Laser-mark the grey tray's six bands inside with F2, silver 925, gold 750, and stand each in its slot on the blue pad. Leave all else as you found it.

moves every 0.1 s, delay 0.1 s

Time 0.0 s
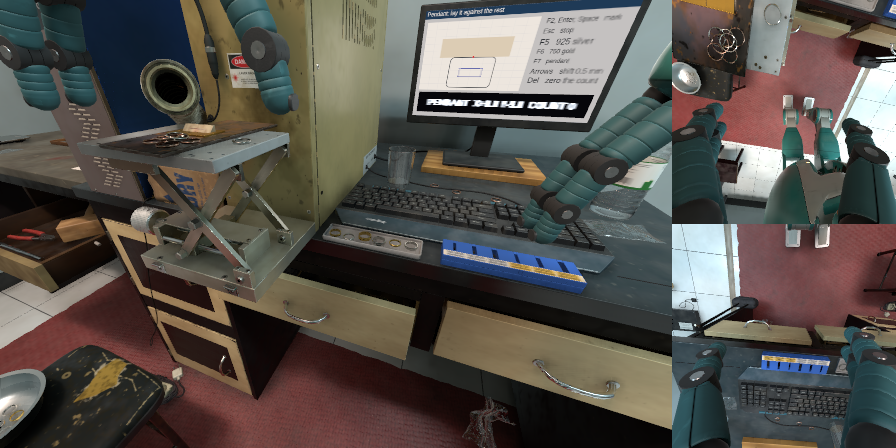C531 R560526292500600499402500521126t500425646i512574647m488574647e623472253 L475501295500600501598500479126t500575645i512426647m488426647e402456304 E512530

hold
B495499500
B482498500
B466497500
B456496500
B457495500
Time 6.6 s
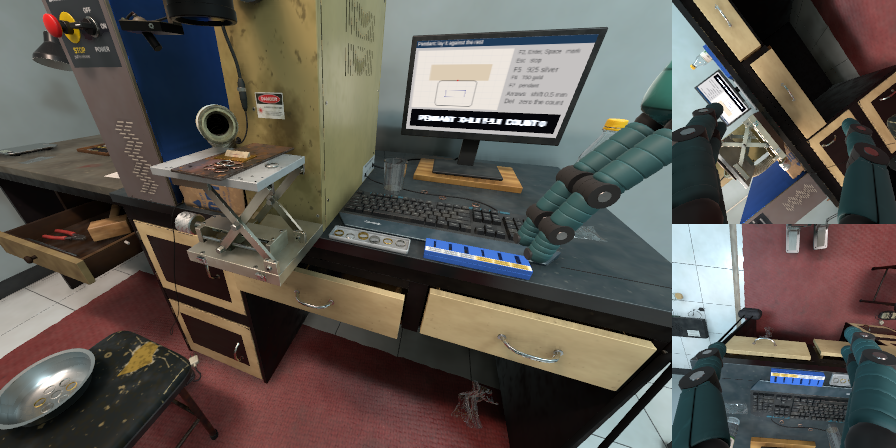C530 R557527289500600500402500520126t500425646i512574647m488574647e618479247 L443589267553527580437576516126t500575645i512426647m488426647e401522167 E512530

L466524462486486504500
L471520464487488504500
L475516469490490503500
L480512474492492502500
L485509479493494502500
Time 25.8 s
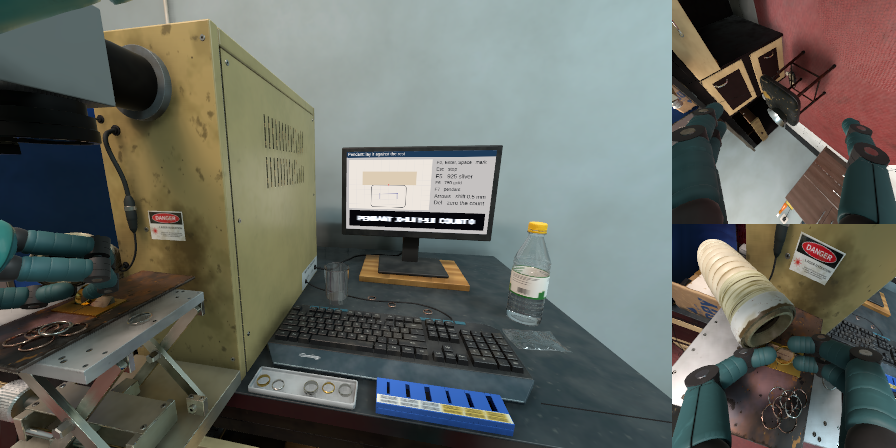C512 R433528308510557581594468511013t500484630i512512629m488516631e487458287 L435613173458557571476568431126t500575645i512426647m488426647e492517105 E464512

R499501507
R499502507
R499502505
hold
hold
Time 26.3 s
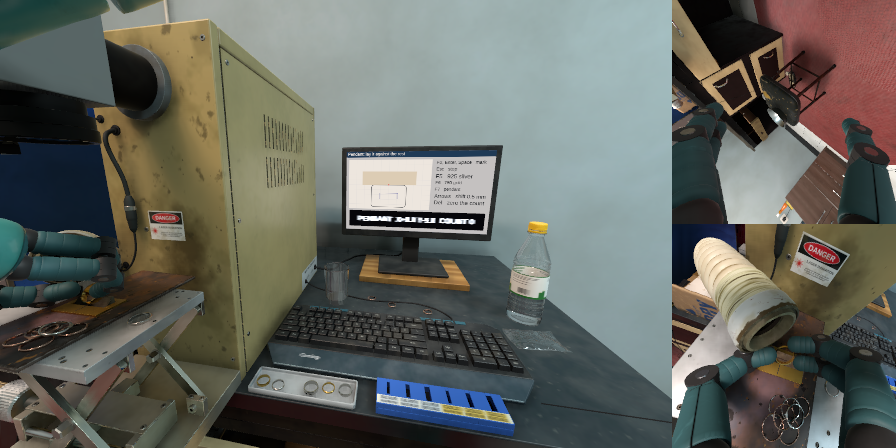C512 R433529310511557581594468510013t500484630i512512629m488516631e487458287 L435613173458557571476568431126t500575645i512426647m488426647e492517105 E464512

hold
Rt500502500m500497499
Rt500500501m500499500
Rt500498500i500502500m500502500
Rt500497500i500503500m500503500
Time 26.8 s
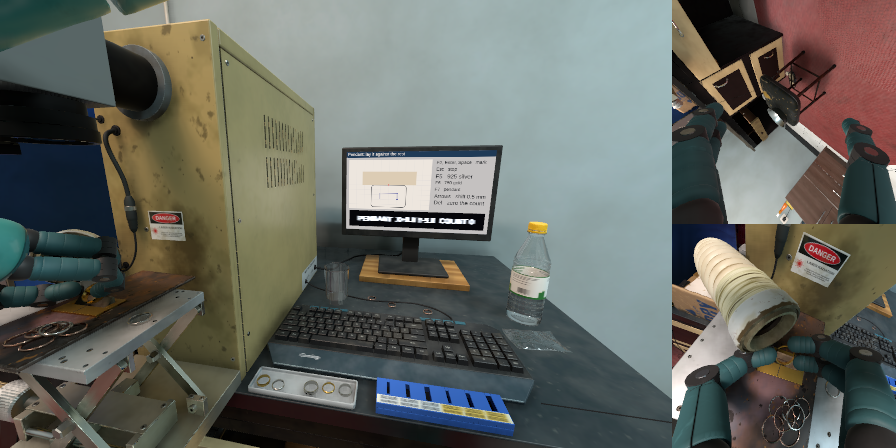C512 R433529311510557581594468510013t500484630i512512629m488517631e487458287 L435613173458557571476568431126t500575645i512426647m488426647e492517105 E464512

Rt500495500i500504500m500504500
R500500501m500501500
hold
Rt500497501
Rt500497501
hold
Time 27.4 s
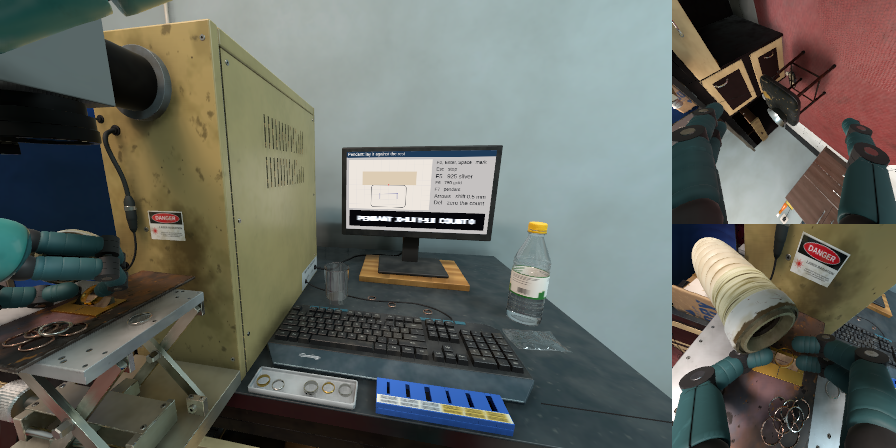C512 R433529311511557581594468510021t500480629i512516629m488519631e487458287 L435613173458557571476568431126t500575645i512426647m488426647e492517105 E464512

hold
hold
R499497493t500491501i500510501m500508500
R499495486500499500500t500482502i500519505m500516504
R502492478498496500500t500476510i500526516m500523515
R508491473495493501500t500483514i500519515
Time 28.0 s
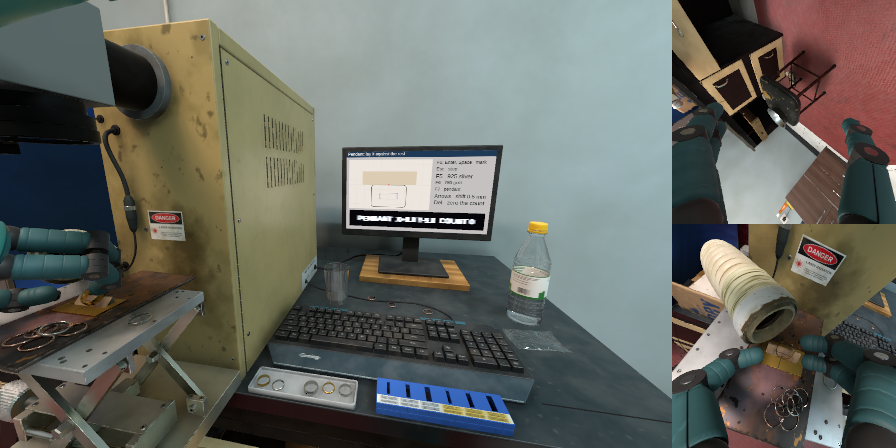C512 R433528308510557581594468511037t500471631i512524631m488525632e487458286 L435613173458557571476568431126t500575645i512426647m488426647e492517105 E464512

R521489472492491503500t500493512
R533490475490492505500i500503503m500503503
R543495489490498508500e531479530
R549502505491505510500i500501501
R551505515491509510500t500500499
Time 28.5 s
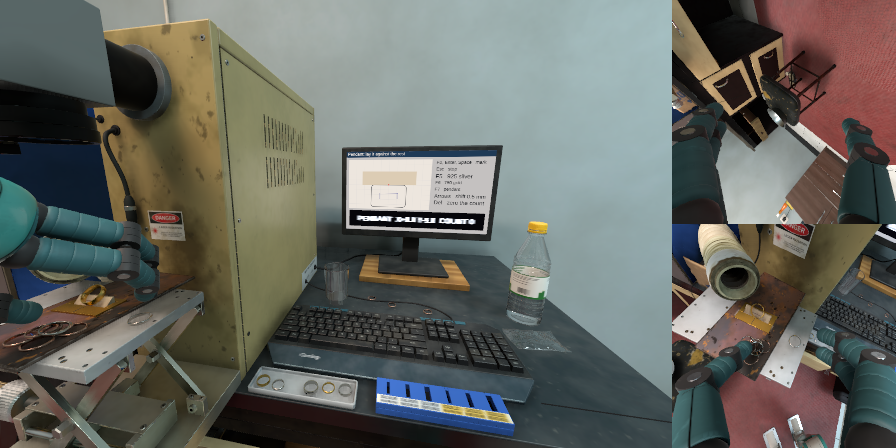C512 R446523296495568573594479526072t500455646i512543646m488544646e497446296 L435613173458557571476568431126t500575645i512426647m488426647e492517105 E464512

R550506521491510511500
R546507526492511511500
R542509531492511511500
R537510537491511511500
R533510541491512510500
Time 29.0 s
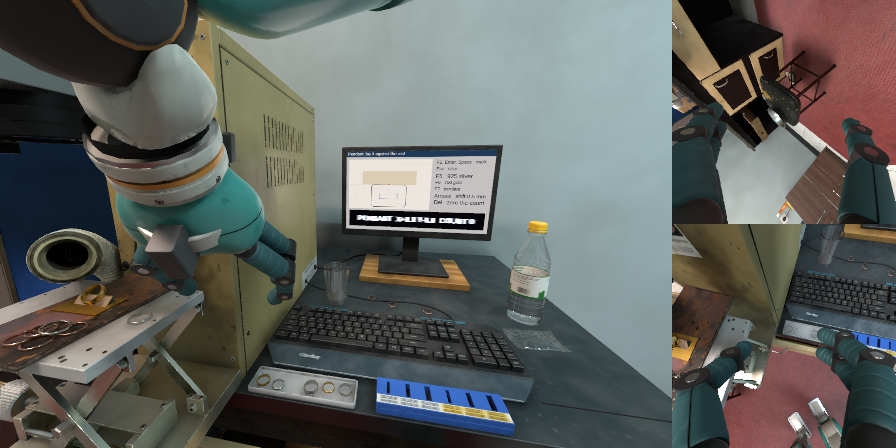C512 R472527308491578562599503510072t500455645i512544647m488544646e525445316 L435613173458557571476568431126t500575645i512426647m488426647e492517105 E464512

R530511543493512510500
R527512544494511511500
R525513546496511511500
R524514546498512511500
R522515545500512511500
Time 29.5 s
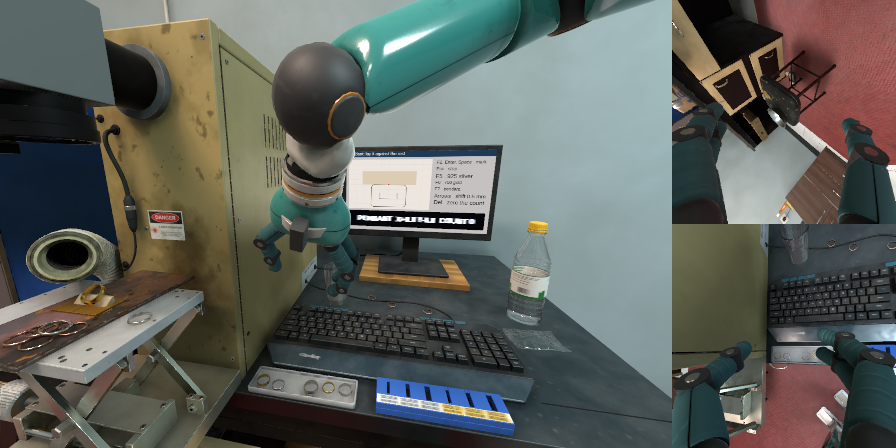C512 R489534334487583554595525484072t500455645i512544647m488544646e557450323 L435613173458557571476568431126t500575645i512426647m488426647e492517105 E464512

R520515546502511510500e527510499
R519516546504511510500e520511499
R518517546505511510500
R518517546506511510500
R516517544506511510500
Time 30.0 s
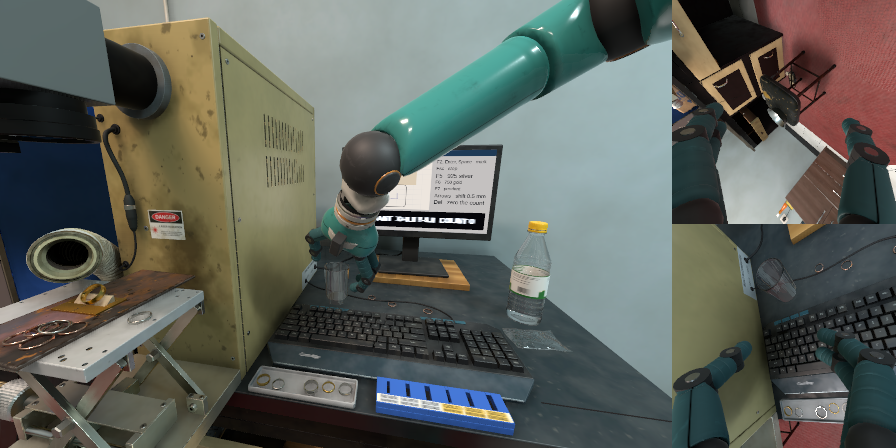C512 R499543359484577562583544466072t500455645i512544647m488544646e572457323 L435612173458557571476568431126t500575645i512426647m488426647e492517105 E464512

R513519537505510508500
R510520527504507506500
R505520514
R501519504501501501500
R499512500
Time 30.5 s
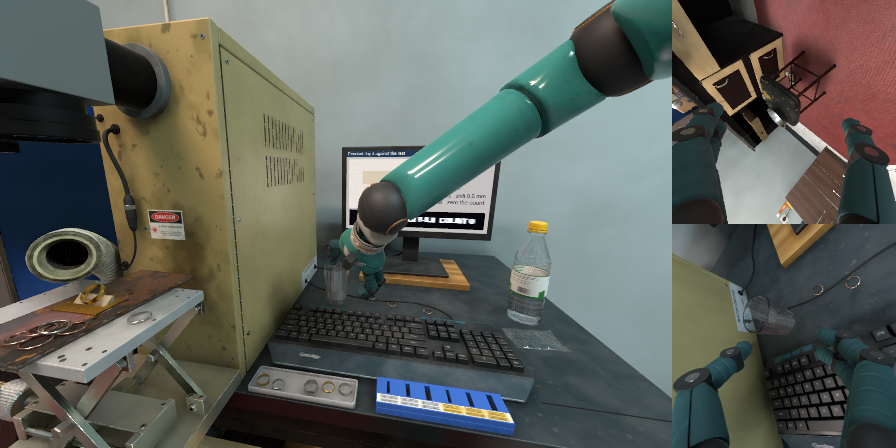C512 R505554375484571569573555460072t500455645i512544647m488544646e573466324 L435612173458557571476568431126t500575645i512426647m488426647e492517105 E464512

hold
hold
hold
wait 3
R500506500
R500512501
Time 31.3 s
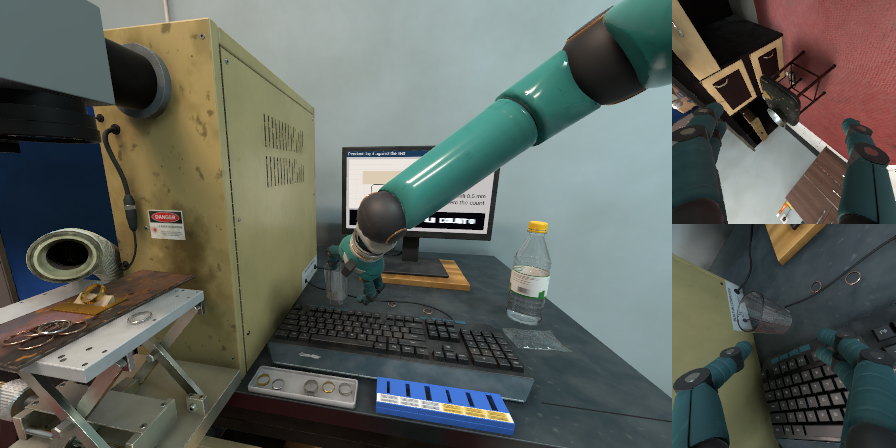C512 R505556374484571569573556460072t500455645i512544647m488544646e572468324 L435612173458557571476568431126t500575645i512426647m488426647e492517105 E464512

R500513501
R500511501
R500508500
R500506500
hold
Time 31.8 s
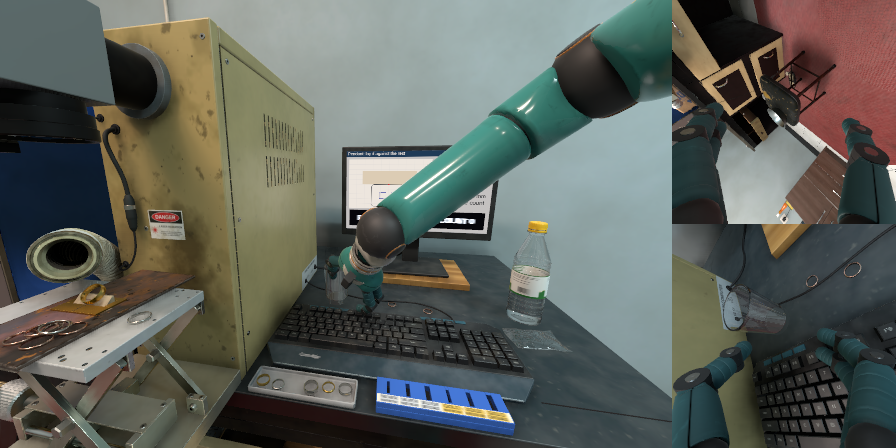C512 R505561375484571569572556460072t500455645i512544647m488544646e571472324 L435612173458557571476568431126t500575645i512426647m488426647e492517105 E464512

hold
R500496500
R499492500
R494492502500502500500
R487494504500504500500
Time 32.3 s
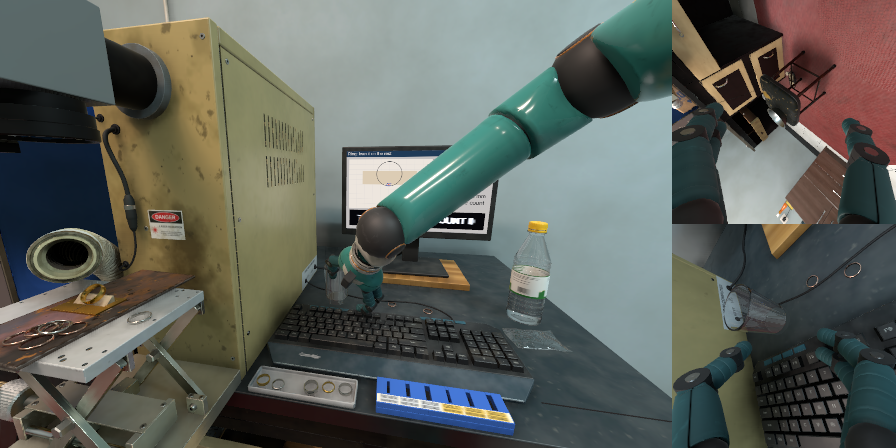C512 R505560375484571569573556460072t500455645i512544647m488544646e571471324 L435612173458557571476568431126t500575645i512426647m488426647e492517105 E464512

R478494506500508500500
R472493508500511500500
R471495508500513500500
R474497508500514500500
R480499506500512500500e465505498
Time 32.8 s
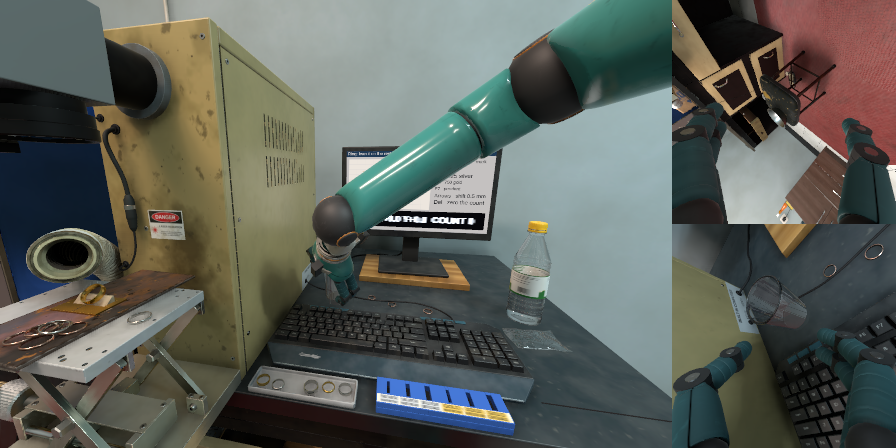C512 R493557378496571571565556448072t500455645i512544647m488544646e557473326 L435612173458557571476568431126t500575645i512426647m488426647e492517105 E464512

R485499505500510500500
R491499503500506500500
hold
hold
hold
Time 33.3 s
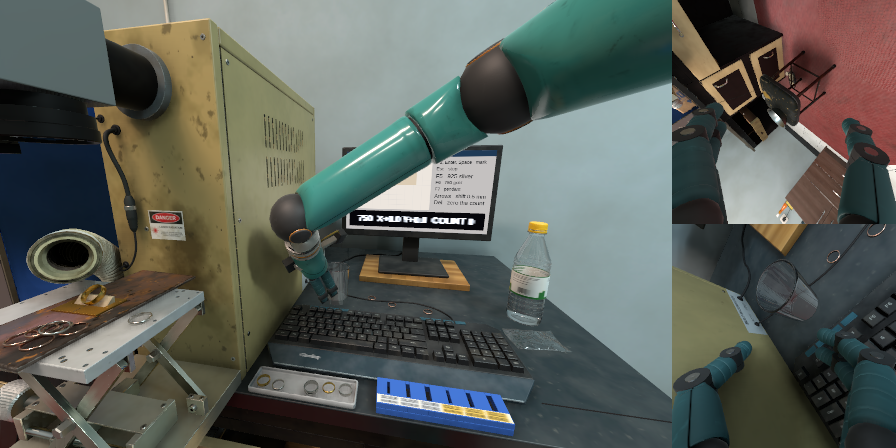C512 R486557380506571570557555439072t500455645i512544647m488544646e545476325 L435613173458557571476568431126t500575645i512426647m488426647e492517105 E464512

hold
R500503500
R500507500
R500510500
R500510500
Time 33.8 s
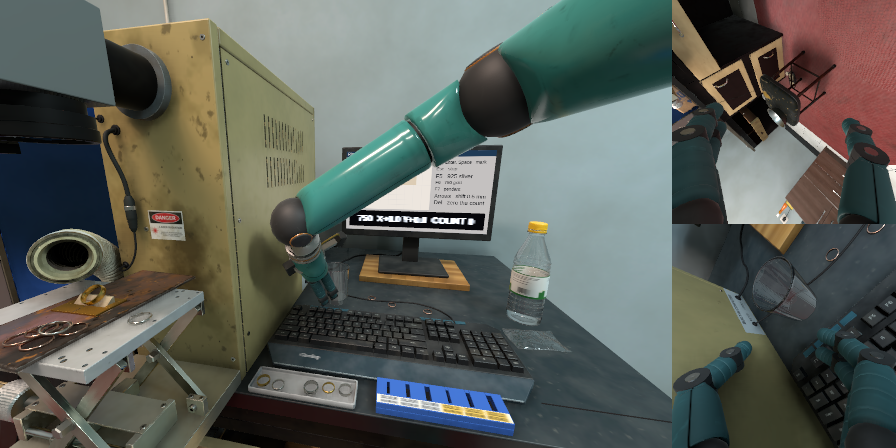C512 R486559380506571570557555439072t500455645i512544647m488544646e544476325 L435613173458557571476568431126t500575645i512426647m488426647e492517105 E464512

R500509500
R500506500
R500503500
hold
R500496500
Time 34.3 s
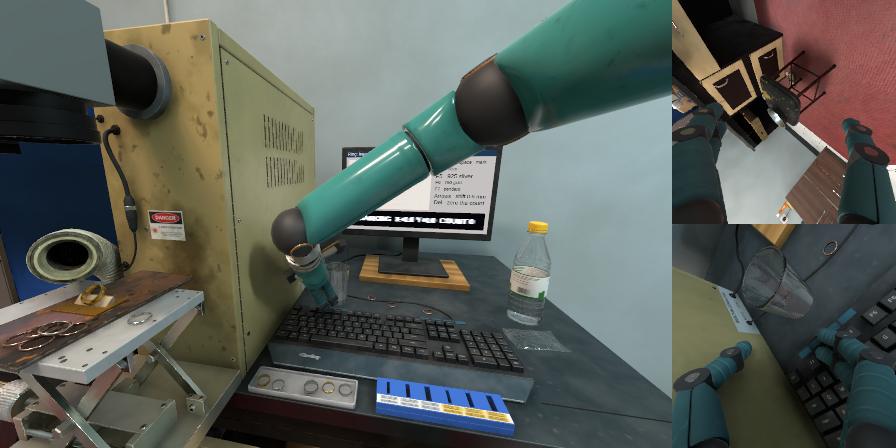C512 R486562381506571570557556439072t500455645i512544647m488544646e543479324 L435613173458557571476568431126t500575645i512426647m488426647e492517105 E464512

R500491500
R500487500
R500488499
R500492500
hold
